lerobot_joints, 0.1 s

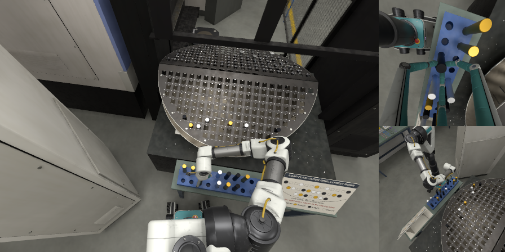R joints 67 37 -112 112 -123 67 -67, 302 -90 163, 0 0 -100, 90 -44 0, 21, tips 0 -19 198, 13 9 199, -14 9 199. Torso joints 503. Base. Camera 43 -10 1365, 48 -1 -88, -4 -100 0
{"j1.pos": 67.4, "j2.pos": 36.7, "j3.pos": -111.5, "j4.pos": 112.5, "j5.pos": -123.0, "j6.pos": 67.1, "j7.pos": -67.4, "grip.pos": 12, "thumb_x.pos": 0.0, "thumb_y.pos": -18.6, "thumb_z.pos": 198.4, "index_x.pos": 12.9, "index_y.pos": 9.2, "index_z.pos": 198.9, "middle_x.pos": -13.6, "middle_y.pos": 8.8, "middle_z.pos": 198.9, "t1.pos": 502.5, "forward.pos": 0.0, "left.pos": 0.0, "turn_left.pos": 0.0}

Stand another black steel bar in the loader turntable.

{"j1.pos": 74.1, "j2.pos": 39.0, "j3.pos": -109.4, "j4.pos": 120.0, "j5.pos": -116.9, "j6.pos": 72.1, "j7.pos": -66.1, "grip.pos": 30, "thumb_x.pos": 0.0, "thumb_y.pos": 20.4, "thumb_z.pos": 180.4, "index_x.pos": -36.0, "index_y.pos": -21.8, "index_z.pos": 166.9, "middle_x.pos": 34.4, "middle_y.pos": -20.2, "middle_z.pos": 167.9, "t1.pos": 503.0, "forward.pos": 0.1, "left.pos": 0.1, "turn_left.pos": 0.0}
